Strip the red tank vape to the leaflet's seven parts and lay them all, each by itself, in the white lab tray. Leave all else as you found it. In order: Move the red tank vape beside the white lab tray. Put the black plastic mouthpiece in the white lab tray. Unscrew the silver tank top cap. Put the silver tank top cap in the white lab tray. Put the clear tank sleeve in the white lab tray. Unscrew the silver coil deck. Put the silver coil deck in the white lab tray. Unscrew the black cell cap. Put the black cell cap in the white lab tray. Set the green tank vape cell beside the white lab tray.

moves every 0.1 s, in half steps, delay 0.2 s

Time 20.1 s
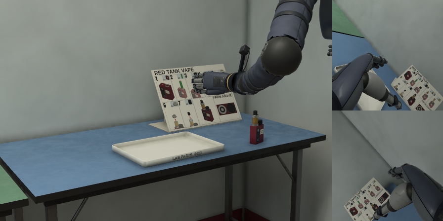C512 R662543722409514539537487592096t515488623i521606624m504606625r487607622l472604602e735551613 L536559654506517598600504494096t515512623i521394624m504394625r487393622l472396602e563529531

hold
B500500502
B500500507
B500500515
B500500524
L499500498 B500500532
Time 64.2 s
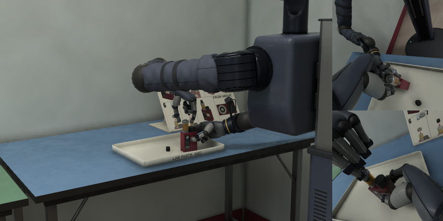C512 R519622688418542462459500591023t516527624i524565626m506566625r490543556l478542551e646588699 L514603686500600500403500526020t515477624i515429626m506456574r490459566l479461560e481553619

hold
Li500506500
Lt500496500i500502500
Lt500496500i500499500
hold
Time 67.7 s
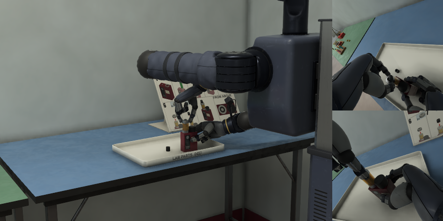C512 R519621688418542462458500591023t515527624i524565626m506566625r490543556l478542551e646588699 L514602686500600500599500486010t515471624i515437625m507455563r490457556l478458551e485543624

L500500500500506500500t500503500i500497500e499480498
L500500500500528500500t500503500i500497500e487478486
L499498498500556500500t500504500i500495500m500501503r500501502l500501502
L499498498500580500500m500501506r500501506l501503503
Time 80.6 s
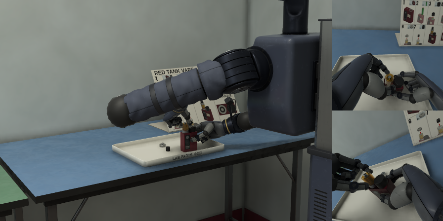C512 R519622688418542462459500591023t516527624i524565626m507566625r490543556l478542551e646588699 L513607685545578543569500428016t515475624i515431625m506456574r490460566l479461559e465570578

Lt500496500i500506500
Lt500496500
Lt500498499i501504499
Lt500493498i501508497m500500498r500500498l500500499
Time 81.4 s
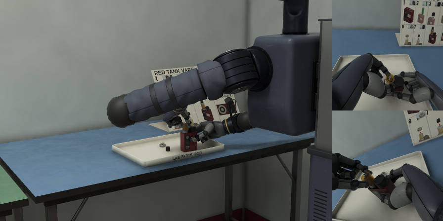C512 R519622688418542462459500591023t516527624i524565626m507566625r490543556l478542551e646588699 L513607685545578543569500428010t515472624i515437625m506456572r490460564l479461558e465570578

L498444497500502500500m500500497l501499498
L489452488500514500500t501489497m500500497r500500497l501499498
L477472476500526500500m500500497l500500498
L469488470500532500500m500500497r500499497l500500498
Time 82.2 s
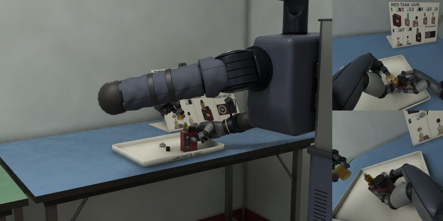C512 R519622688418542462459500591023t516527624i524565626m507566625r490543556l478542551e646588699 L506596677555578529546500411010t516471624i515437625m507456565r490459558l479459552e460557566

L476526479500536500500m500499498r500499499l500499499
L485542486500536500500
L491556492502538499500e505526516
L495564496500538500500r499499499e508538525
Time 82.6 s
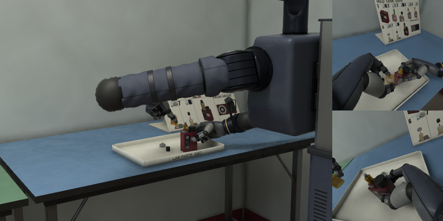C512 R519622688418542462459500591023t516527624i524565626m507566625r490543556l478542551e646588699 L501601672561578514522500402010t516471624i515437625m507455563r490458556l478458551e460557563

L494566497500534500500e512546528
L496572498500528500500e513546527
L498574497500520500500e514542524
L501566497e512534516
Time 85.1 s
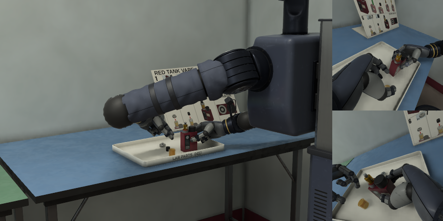C512 R519622688418542462459500591023t516527624i524565626m507566625r490543556l478542551e646588699 L500611672573568496495500400021t515478624i515428625m507457573r490459561l478461556e463569571

L500496528499496463500m500500501r500500502
L502504527499496463500r500500502l500499501
L502510527500494465500
L502514524500494465500r500500501e533552529
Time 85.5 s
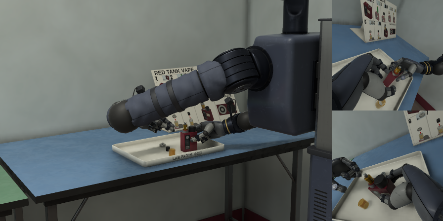C512 R519622688418542462459501591023t516527624i524565626m507566625r490543556l478542551e646588699 L500607678589546498498501400021t515478624i515428625m506457574r490459564l479462559e467575577

L506516522499496466500e539556528
L522518517498498473500e538552522
L538514513499498482500e533544509
L543512507e527536498
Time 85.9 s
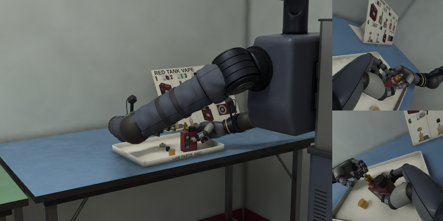C512 R519622688418542462459500591023t516527624i524565626m507565625r490543556l478542551e646588699 L502609684598519501501500400021t515478624i515428625m506457574r490459565l479461560e476588585

L539508503501498497500e518524494
L531506501e509512495
L523504500
hold
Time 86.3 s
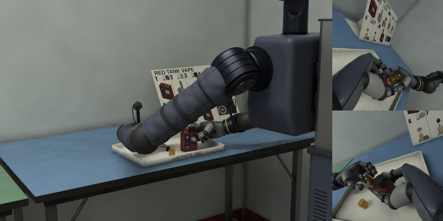C512 R519622688418542462459500591023t516527624i524565626m507566625r490543556l478542551e646588699 L510611686599514502502500400021t515478624i515428625m506457574r490459566l479461560e479593584

L504502500
L500500500
hold
Lt500496500i500504500
Lt500495500
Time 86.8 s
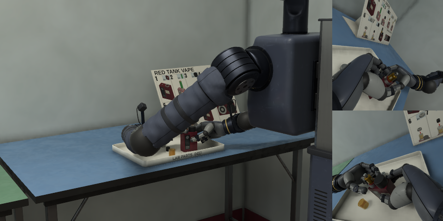C512 R519622688418542462459500591023t516527624i524565626m507566625r490543556l478542551e646588699 L513612686599514503503500400021t515478624i515428625m506457574r490459566l479461560e480594584

L500500500i500505500
Lt500496500i500505500
L500500500t500497500i500505500
Lt500497500i500505500
Lt500496500i500505500
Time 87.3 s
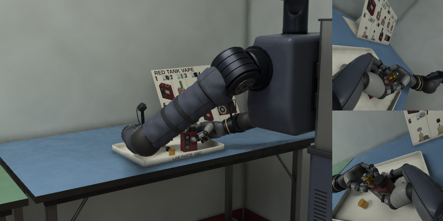C512 R519622688418542462459500591023t516527624i524565626m507566625r490543556l478542551e646588699 L512612686599514503503500400014t515473624i516432625m506457574r490459566l479461560e480594584

Lt501494498i501508498
Rt504531488i497482494 Lt502479493i503521492m500500497r500500498l500500498
Lt504467486i506533484r500500497l501500497
Lt504463483i507535481m500500497
Lt503465482i507533481m500500497r500500497l501499497
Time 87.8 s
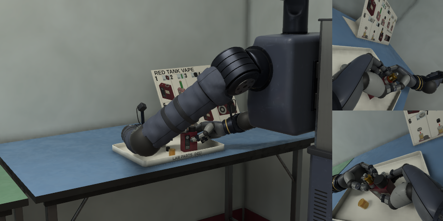C512 R519622688418542462459500591023t516527624i524565626m507566625r490543556l478542551e646588699 L512612686599514503503500400009t515471624i516437625m506457574r490459565l478461559e480594584

Lt503465481m500500497r500500497
Lm500500497l500500498
Li507533480m500500497r500499497l500500498
hold
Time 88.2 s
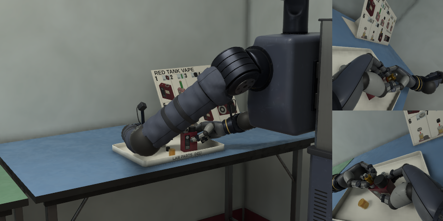C512 R519622688418542462459500591023t516527624i524565626m507566625r490543556l478542551e646588699 L513611686599514502502500400002t517466623i516441624m506457569r490459561l479460555e480594584

R500500500500502500500 L499506498500496500500i507534480m500500497r500499497l500499498
R502500499500504500500
R501498497500506500500 L499506498498494501500t502466482m500500497r500499498l500499498
R501500497500508500500 L499506498498492501500
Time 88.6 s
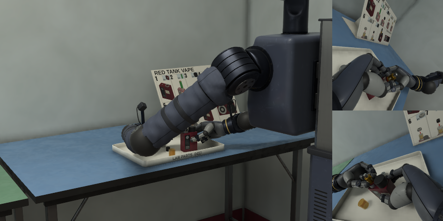C512 R519622688417542463459500591023t516527624i524565626m507566625r490543556l478542551e646589699 L513611686599513504504501400001t517465623i516441624m506456566r490458558l478459553e480594583

R501500497500508500500 L498506497498492501500
R502500499500508500500 L499506498498492501500m500499499r500499499l500499499
R501500497500508500500 L499506498500490500500
R501500497500508500500 L499506498500490500500
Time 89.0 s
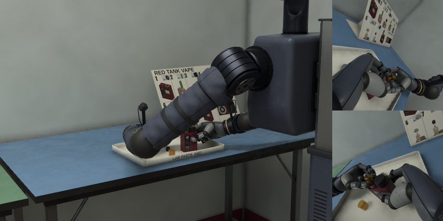C512 R519622688416542467464500593023t516528624i524565626m507566625r490543556l478542551e646590698 L513611686599514508508500400001t517465623i516441624m506456564r490458557l478459552e480595581

R502500496500510500500 L499506498498490501500
R501500497500510500500 L499506498498490501500
R501500497500510500500m498485493 L499506498500488500500
R502500496500510500500 L499506498500488500500
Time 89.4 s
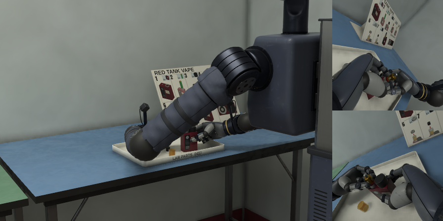C512 R519621688414542472469500595023t515528624i524566626m507567625r490543556l478542551e645592696 L513611685598513514514500401002t517465623i516441624m506456563r490457556l478458551e480595577

R501500495500512500500 L499506498498488501500
R501500495500514500500 L499506498499486503500i507536478
R500500493500518500500 L499506498500482500500
R500500493500518500500 L499508498500480500500
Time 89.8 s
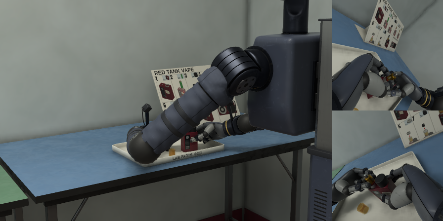C512 R519621687412542479477500597023t514529624i524566626m506568625r490543556l478542551e644596694 L513611685597514521522500402001t516464622i516440625m506456563r490457556l478458551e480596572

R500502493500518500500 L499506498498480501500
R500502493500520500500t507528490i497480493m499483493 L499506498498478501500
R500500493500520500500 L499506498500480500500
R500500493500516500500 L499508498500484500500t502468484
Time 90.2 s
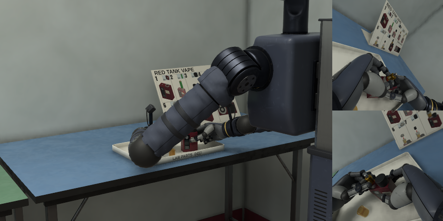C512 R519621687410542488487500599023t514529623i524566626m506568625r490543556l478542551e642599691 L513611685594514532532500405001t516464622i516440625m506456563r490457556l478458551e480597568

R501500497500510500500 L500506500500490500500
R502502499
hold
Rt505530488m501485493
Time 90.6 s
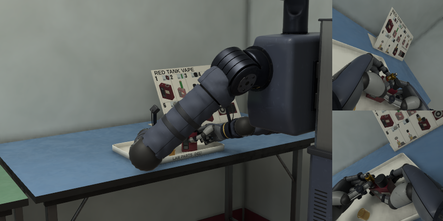C512 R519621686409542498498500600023t515528624i523566626m505566625r490543556l478542551e639603687 L512611685590513542542500409001t517464622i516440625m506456563r490457556l478458551e481598564

L500500500500500500500
hold
hold
hold
L500504500t501472486i506532482
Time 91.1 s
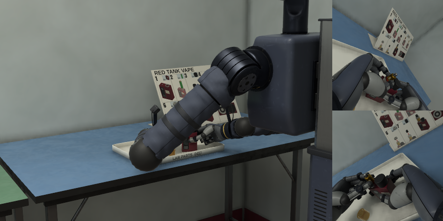C512 R520622686409542498498500600023t516528624i523566626m507566625r490543556l478542551e639603687 L513611685590513542542500409002t516465622i516440624m506456563r490457556l478458551e481598564

L500506500t500487496i502514495
L500508500498500501500t500501500i500499500
L500506500t500502500i500498500
Rt503530489 L498498501498506501500t500503500i500497500
L496486500499512503500t499503500i500496500
L494472501499520505500t498509500i499492500m500500503r500501504l501502502
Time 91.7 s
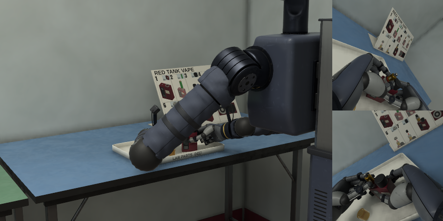C512 R520622686409542498498500600023t516528624i523566626m507566625r490543556l478542551e639603687 L512612685590513542542500409005t518467623i516439625m506456563r490457556l478458551e481598564

L493462504498526513500t498508501i499494500m500500506l500501503
L496462505496528521500r500502507l501502505
L497468506494526526500m500500506r500500504l500501503
L500476507495524531500i500499501m500500502r499499503
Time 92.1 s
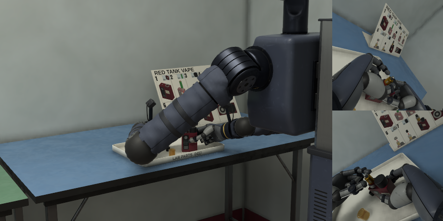C512 R520622686409542498498500600023t515528624i523565626m507566625r490543556l478542551e639603687 L512607685594518529530501404015t516474623i516432625m506456566r490458559l478459553e477593569

L501480506498522532500m500500502r500500502l501501503
L505486504500518532500m500500502r500500502
L504490502503516533500
L505492501504516535500m500500502r500501501l500500502e484462521
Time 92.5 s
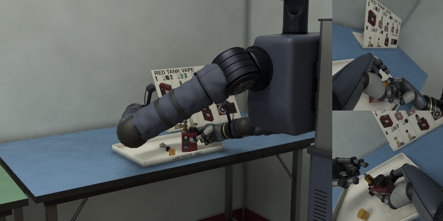C512 R520622686409542498498500600023t516527624i523565626m507566625r490543556l478542551e639603687 L511602686592538512512502401019t515477624i515429626m506456570r490458563l478460556e471584576

L505496501505516536500m500500502e486462520
L505496501507514535500r500501501
L505496501506514534500
L505496501506516534500
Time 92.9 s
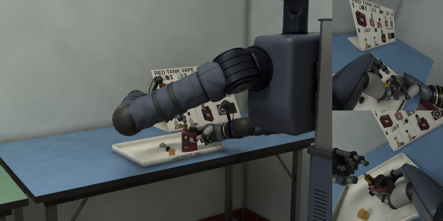C512 R520622686409542498498500600023t515527624i523565626m507566625r490543556l478542551e639603687 L512601686580560503499507400019t515477624i515429626m506456573r490459565l479461559e468576581

L506496503507516535500
L508496502507516535500
Rt504531488i499482494m498486494 L507496500506514534500
L507498500506514534500
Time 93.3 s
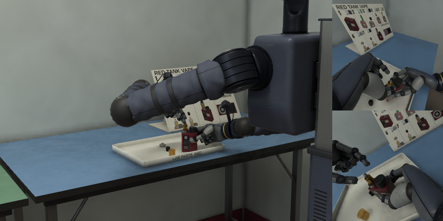C512 R520622686409542498498500600023t516527624i523565626m507566625r490543556l478542551e639603687 L512601686562578498486510402019t515477624i515430626m506456574r490459566l479461560e467571585

L507498500506514534500
L507498500506516534500
L507498500506516534500
L509500499505514536500e497468518
